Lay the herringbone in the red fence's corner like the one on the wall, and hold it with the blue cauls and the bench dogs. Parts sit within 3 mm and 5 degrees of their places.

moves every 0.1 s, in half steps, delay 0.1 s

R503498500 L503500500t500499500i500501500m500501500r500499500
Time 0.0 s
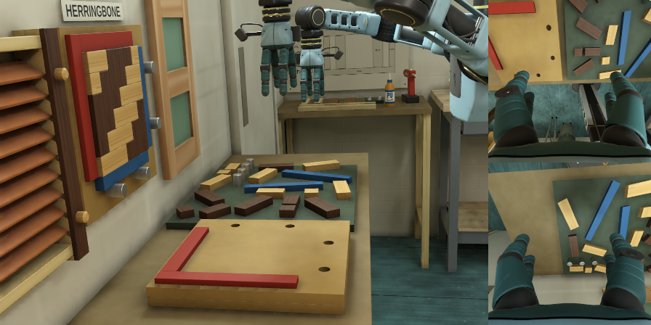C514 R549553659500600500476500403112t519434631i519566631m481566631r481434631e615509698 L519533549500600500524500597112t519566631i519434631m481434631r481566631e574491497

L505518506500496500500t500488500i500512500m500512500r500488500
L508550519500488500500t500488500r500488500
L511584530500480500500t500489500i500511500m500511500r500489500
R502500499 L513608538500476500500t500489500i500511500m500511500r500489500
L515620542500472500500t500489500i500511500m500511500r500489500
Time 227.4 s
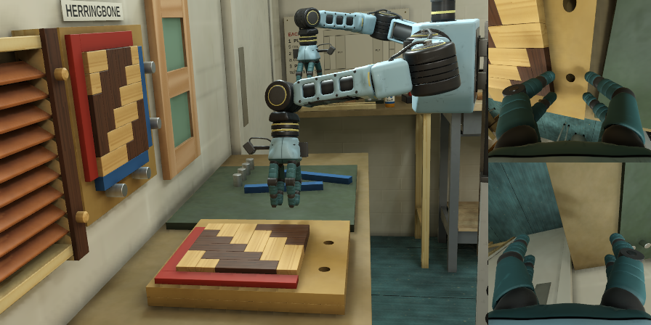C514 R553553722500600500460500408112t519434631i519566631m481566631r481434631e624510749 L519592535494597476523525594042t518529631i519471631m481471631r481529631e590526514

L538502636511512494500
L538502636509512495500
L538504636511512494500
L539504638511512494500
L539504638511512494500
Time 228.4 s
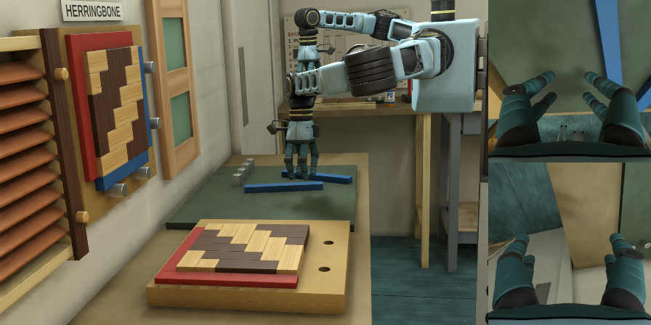C514 R553553722500600500460500408112t519434631i519566631m481566631r481434631e624509749 L533594593497599489541511590042t518529631i519471631m481471631r481529631e564526527

L538504636510514497500
L538504636510514497500
L536502635510512497500
L534502622512510498500
L529502603512510498500
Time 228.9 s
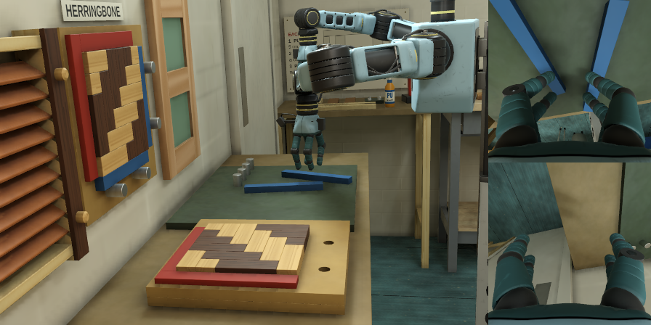C514 R553553722500600500460500408112t519434631i519566631m481566631r481434631e624510749 L541595622499600496550504587042t518529631i519471631m481471631r481529631e547526547

L520502566
L512500534
hold
hold
hold
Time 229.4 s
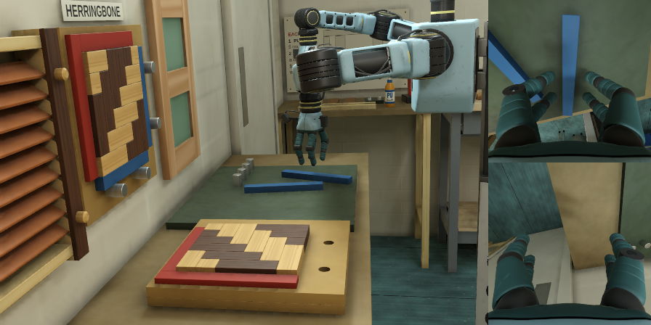C514 R553553722500600500460500408112t519434631i519566631m481566631r481434631e624510749 L544595633500600500553500585042t518529631i519471631m481471631r481529631e542527558

L502500499
hold
hold
L500500497
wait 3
L500526497500502500500t500496500i500503500m500503500r500496500e499504506
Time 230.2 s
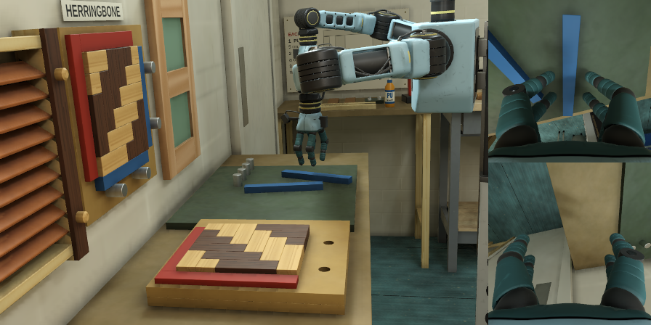C514 R553553722500600500460500408112t519434631i519566631m481566631r481434631e624510749 L543595633500600500553500585042t518529631i519471631m481471631r481529631e542527557

L497552497499506498500t500497500i500505500m500505500r500495500
L497566497t500497500i500503500m500503500r500497500
L500560497t500498499i500504499m500504499r500496499
L502538499t500501500i500500501m500500501r500500501
Lt500500501i500499500m500499500r500501500
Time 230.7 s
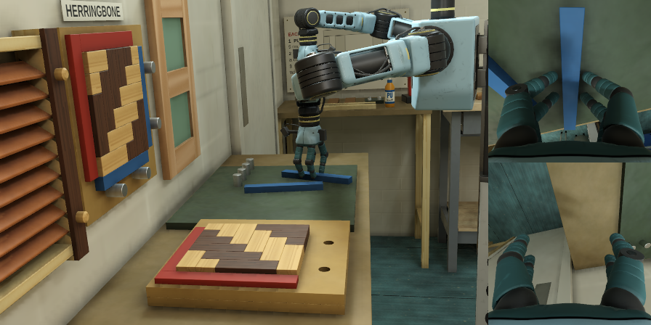C514 R553553722500600500460500408112t519434631i519566631m481566631r481434631e625508749 L543606632501600499555500583034t518525630i519476631m481476631r481524630e542530559

Lt500500501
L502500499i500499500
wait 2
Lt500495500i500505500m500504500r500496500
hold
Lt500495500i500505500m500504500r500496500
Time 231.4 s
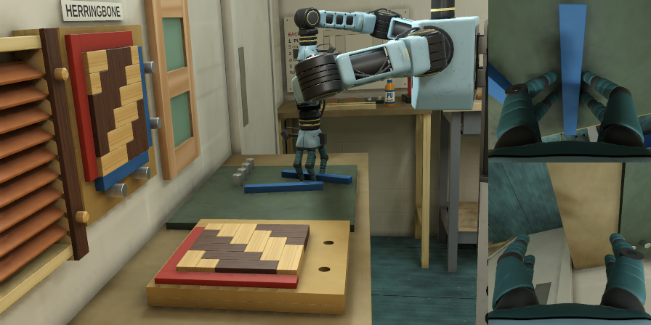C514 R553553722500600500460500408112t519434631i519566631m481566631r481434631e625508749 L543607632500600499555500583033t518524631i519475631m481475631r481525631e542531559

Lt500495500i500505500m500504500r500496500
Lm500504500r500496500
L502492499500498500500t500499500i500501500m500500501r500500501
L502464499t500496498i500506498m500504499r500496499
L499432493t500493497i500511496m500510497r500491497
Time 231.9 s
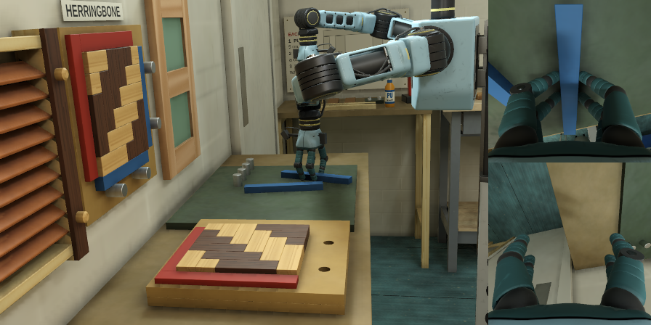C514 R553553722500600500460500408112t519434631i519566631m481566631r481434631e625508749 L543607632500600499555500584024t518519632i519480631m481479631r481520631e542531559

L489416468501496502500t500491497i500514495m500512496r500488496
L477418436500492500500
L464444404500488500500
L456470384500486500500
L453488374500486500500
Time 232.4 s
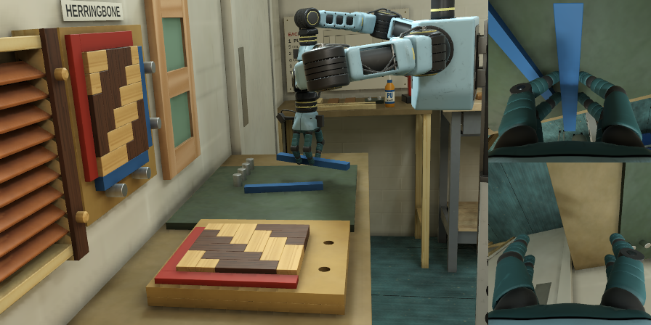C514 R554553722500600500460500408112t519434631i519566631m481566631r481434631e625508749 L539592624500600500551500586021t518518631i519481631m481481631r481519630e546526548

L451496372497486500500
L451496372497486500500
L451498372497488500500
L451496372498488501500
L451496372498488501500
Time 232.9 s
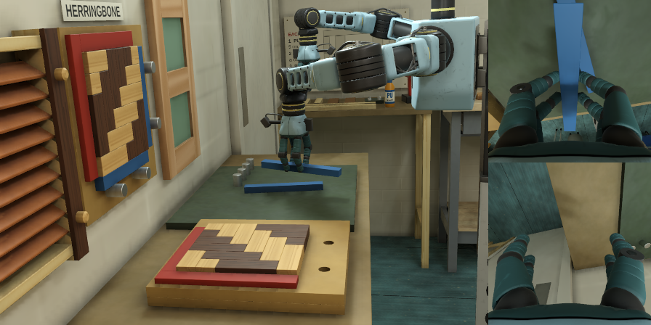C514 R553553722500600500460500408112t519434631i519566631m481566631r481434631e625508749 L529591597500600500542500591021t518518631i519481631m481481631r481519630e562525529

L451496372498486501500
L450496374498486501500
L450496374498486501500
L450496374498486501500
L453496374498486501500
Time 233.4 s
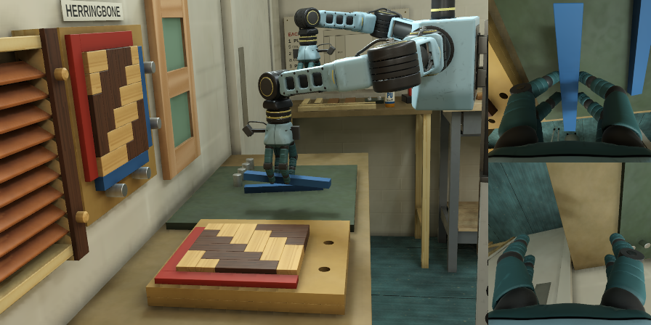C514 R553553722500600500460500408112t519434631i519566631m481566631r481434631e625508749 L518590570500600500533500594021t518518631i519481631m481481631r481519630e575524520

L453496374498488501500
L451496375498488501500e507504497
L452496377498488501500e498506501
L455494390498488501500
L465496408498490501500
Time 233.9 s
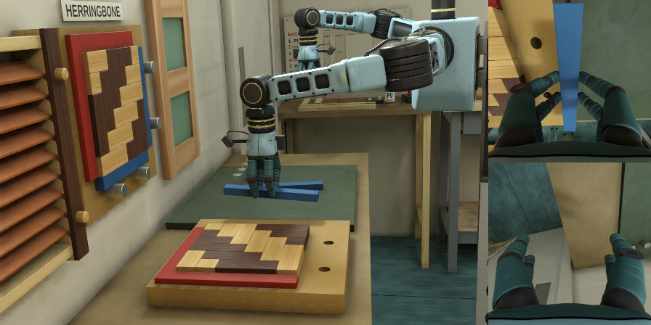C514 R553553722500600500460500408112t519434631i519566631m481566631r481434631e624509749 L507590543500600501524499597021t518518631i519481631m481481631r481519630e579524518

L479504442
L490512472
L498514494
L501510502
hold
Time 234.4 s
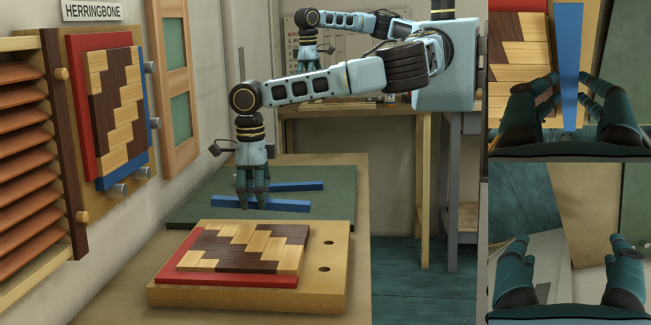C514 R553553722500600500460500408112t519434631i519566631m481566631r481434631e625509749 L502591531500600501520499598021t518518631i519481631m481481631r481519630e577525519

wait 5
L503496503
hold
hold
hold
L518518501
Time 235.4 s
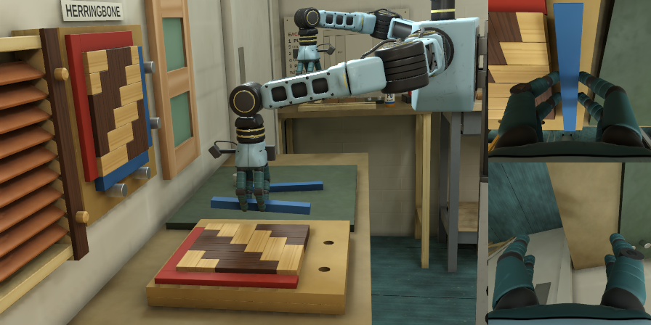C514 R553553722500600500460500408112t519434631i519566631m481566631r481434631e624509749 L502592531500600500520500598021t518518631i519481631m481481631r481519630e577525519

L530538499500502500500
L530552499
L519552498
L508538501
hold
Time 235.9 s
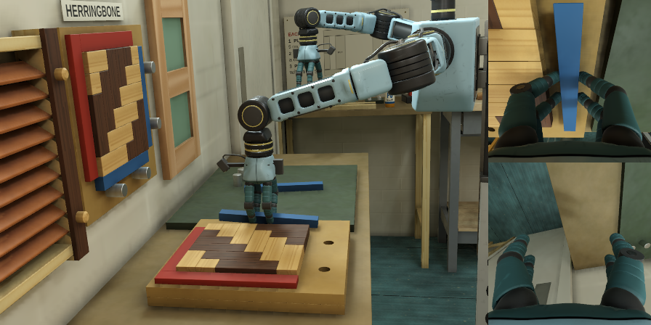C514 R553553722500600500460500408112t519434631i519566631m481566631r481434631e624509749 L506601531500600500521500598021t518518631i519481631m481481631r481519630e579525518

hold
hold
hold
L497498500
L491498502
hold
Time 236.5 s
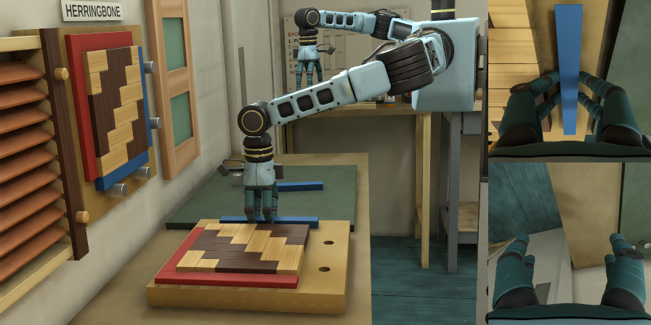C514 R553553722500600500460500408112t519434631i519566631m481566631r481434631e624509749 L505602531500600500521500598021t518518631i519481631m481481630r481519630e578525518

L495498504
hold
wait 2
Lt500496499i500507498m500505499r500495499
Lt500499500i500499500m500501500r500501500
Lt500502500i500498500m500498500r500502500
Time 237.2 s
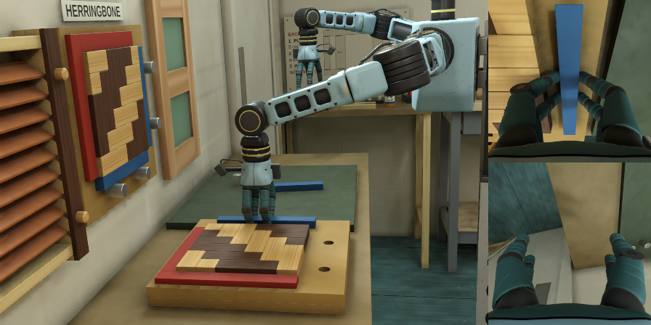C514 R553553722500600500460500408112t519434631i519566631m481566631r481434631e624509749 L504602531500600500521500598022t518519631i519480631m481481631r481519630e577525519

L503498500496500501500t500504500i500496500m500496500r500504500
L504496502485500504500
L504492502472500507500t500503500i500498500m500498500
L504488505463500509500t500502500m500499500
L504488505459500510500m500499500r500501500
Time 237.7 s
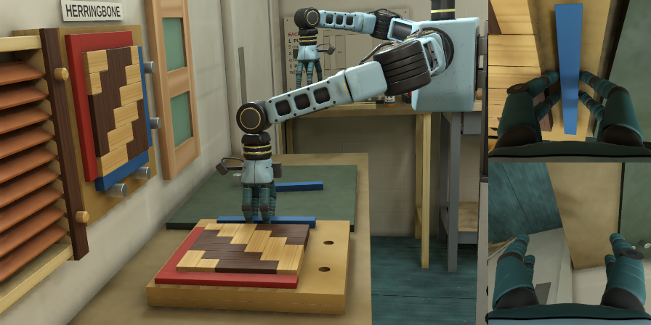C514 R553553722500600500460500408112t519434631i519566631m481566631r481434631e624509749 L504602531498600490521510597031t518523631i519476631m481477631r481523631e577525519

L503488507456500509500
L501490504459500510500
L498492491471500505500m500499500
L496494475
L495496468
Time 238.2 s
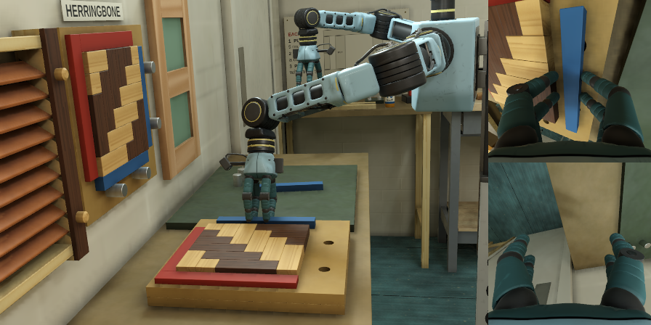C514 R553553722500600500460500408112t519434631i519566631m481566631r481434631e624509749 L504600530492593464519537591032t518524631i519476631m481476631r481524631e575526520

L496498470498500501500
L499498480
hold
hold
hold
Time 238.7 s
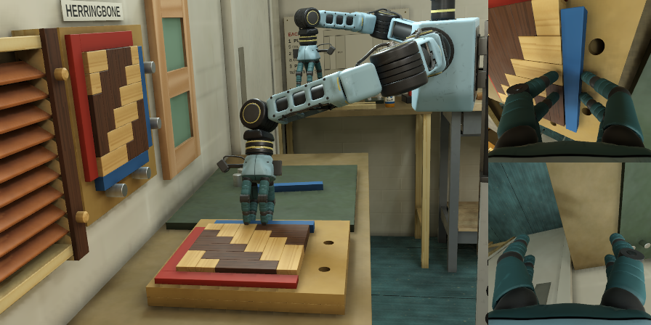C514 R553553722500600500460500408112t519434631i519566631m481566631r481434631e624509749 L503599525492592463519538590032t518524631i519476631m481476631r481524631e576525519

L503498507
L513498510
L554498503
L598498488
L631496477e605478462
L644496472e619476469
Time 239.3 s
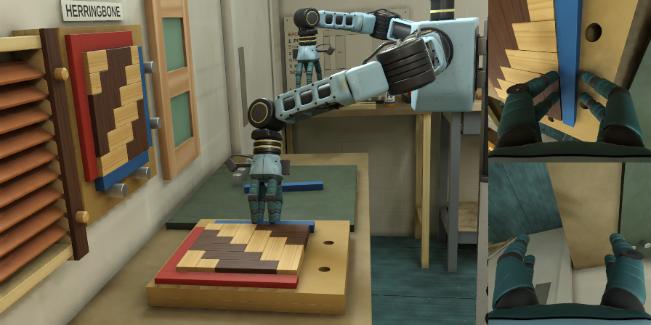C514 R553553722500600500460500408112t519434631i519566631m481566631r481434631e624509749 L510600526492592463519538590032t518524631i519476631m481476631r481524631e581524517

L646498470502500499500e626478478
L638500474
L597498484
L552498489
L513500472
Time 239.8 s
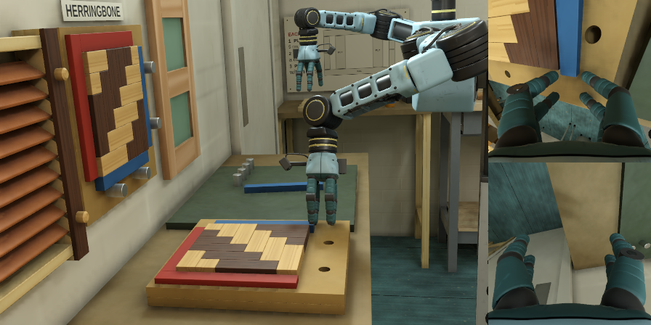C514 R554553722500600500460500408112t519434631i519566631m481566631r481434631e624509749 L538599520491592463519538590032t518524631i519476631m481476631r481524631e607518512

L494500454
L493500457
L497498474
L498498494
L491498502
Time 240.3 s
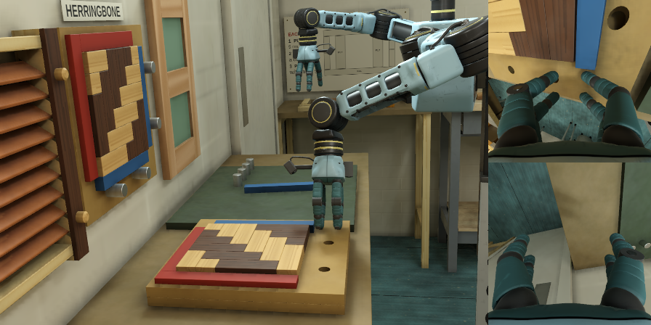C514 R553553722500600500460500408112t519434631i519566631m481566631r481434631e624509749 L538599513492593463520538591032t518524631i519476631m481476631r481524631e610517512

L485498504
L481498505
hold
L493498503
hold
